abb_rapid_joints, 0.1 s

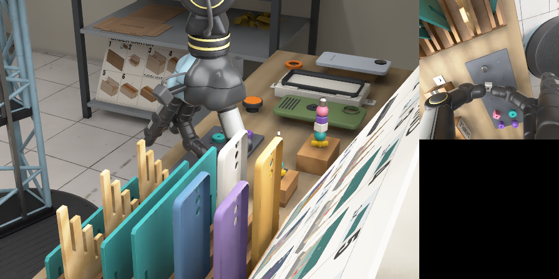R joints 15 50 27 110 -43 31 -137, 672 60 33, -1 0 -100, -100 2 0, 8, tips 0 -18 158, 30 112 167, 0 13 160, -30 114 166. Torso joints 524. Camera 1310 -550 531, -64 61 -47, 69 72 0
MoveAbsJ [15.4,50.5,26.8,109.8,-43.4,30.6,-137.1], vmax, fine, tool0;
g_MoveTo 7.8;
Set_thumb [0.0,-18.1,157.5];
Set_index [30.3,112.1,167.5];
Set_middle [0.0,13.0,159.7];
Set_ring [-30.3,113.9,166.1];
Set_torso [523.6];

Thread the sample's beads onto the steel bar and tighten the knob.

MoveAbsJ [15.0,47.8,26.8,109.3,-38.6,32.5,-130.6], vmax, fine, tool0;
g_MoveTo 0.0;
Set_thumb [0.0,-15.1,155.9];
Set_index [30.3,111.9,167.5];
Set_middle [0.0,9.7,157.6];
Set_ring [-30.3,112.1,167.5];
